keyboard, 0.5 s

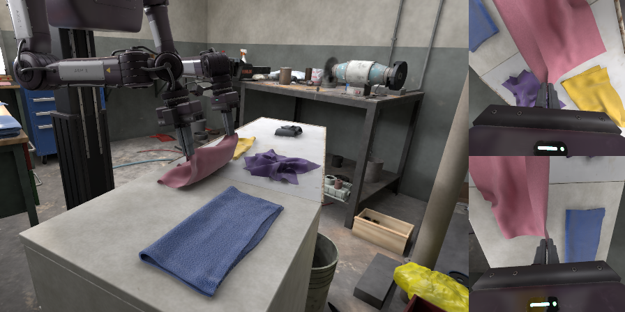R -108 246 705, 23 97 -11, 86 -25 -45, 3. L -3 245 905, 22 97 -12, -46 21 86, 2. Base. Camera 1160, 1 34 94, 100 -4 0

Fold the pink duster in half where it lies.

R> a6 f2 w3 q1 j1 L> a11 f2 w5 i1 j1
